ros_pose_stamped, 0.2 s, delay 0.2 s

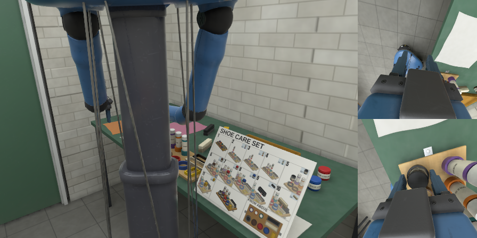R 501 35 54, 21 13 -97, 54 -84 0, 64. L 564 346 183, 0 0 -100, 62 -78 0, 51. Base. Camera -823 -110 680, 94 2 -33, 1 -100 -3
right_pose: {position: {x: 0.5010, y: 0.0351, z: 0.0535}, orientation: {x: -0.952, y: -0.278, z: -0.121, w: 0.035}}
right_gripper: {position: 0.0639}
left_pose: {position: {x: 0.5638, y: 0.3462, z: 0.1825}, orientation: {x: 0.945, y: 0.328, z: 0.000, w: 0.001}}
left_gripper: {position: 0.0509}
base: {forward: 0.0000, left: 0.0000, turn_left: 0.000}

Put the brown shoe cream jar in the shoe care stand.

right_pose: {position: {x: 0.5004, y: 0.0343, z: 0.0641}, orientation: {x: -0.952, y: -0.278, z: -0.121, w: 0.034}}
base: {forward: -0.0001, left: -0.0001, turn_left: 0.000}
